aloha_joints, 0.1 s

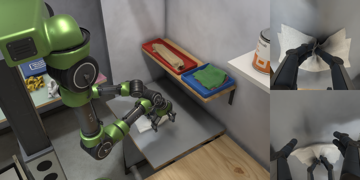R joints -17 -3 100 -14 -59 -158, 497 -115 960, 0 0 -100, -100 3 0, 98, tips 0 -59 146, 12 57 147, -12 57 147. L joints -29 2 88 -19 -53 -143, 494 15 919, 0 -7 -100, 100 0 0, 0, tips 0 7 145, 12 -8 146, -12 -10 146. Torso joints 816. Base. Camera -50 -884 1997, 35 68 -64, 86 -50 -7
[-0.505, 0.030, 1.531, -0.334, -0.933, -2.495, 0.00, 0.000, 0.007, 0.145, 0.012, -0.008, 0.146, -0.012, -0.010, 0.146, -0.305, -0.057, 1.745, -0.251, -1.029, -2.750, 0.78, 0.000, -0.059, 0.146, 0.012, 0.057, 0.147, -0.012, 0.057, 0.147, 0.816, 0.000, 0.000, 0.000]

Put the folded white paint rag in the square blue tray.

[-0.429, -0.010, 1.574, -0.158, -0.855, -2.571, 0.00, 0.000, -0.009, 0.137, 0.012, 0.004, 0.141, -0.012, 0.003, 0.141, -0.330, -0.051, 1.737, -0.267, -1.033, -2.721, 0.62, 0.000, -0.048, 0.146, 0.012, 0.045, 0.147, -0.012, 0.045, 0.147, 0.816, 0.000, 0.000, 0.000]
